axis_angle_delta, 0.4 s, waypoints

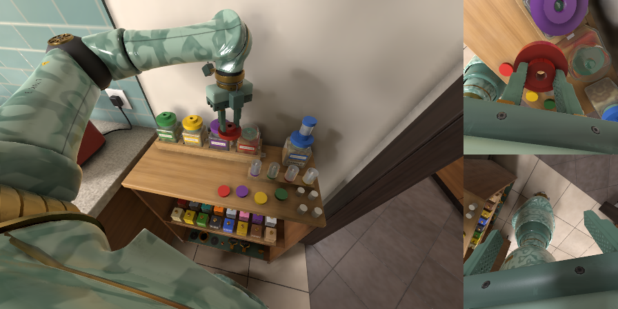R 299 -340 324, 0 -1 -100, -49 -87 1, 110. L 478 214 177, -1 0 -100, 84 -55 -1, 35. Base. Head 27 48. Camera 147 36 463, 59 31 -74, 46 -89 0

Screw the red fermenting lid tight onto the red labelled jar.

right position: 0.0 0.0 0.0; rotation: 0.96 0.27 -0.04 0.1
left position: 6.4 -3.6 -0.9; rotation: -0.01 -0.05 1.00 17.8; gripper: 3.1
base: 0.0 0.0 0.0
head: -0.1 0.0
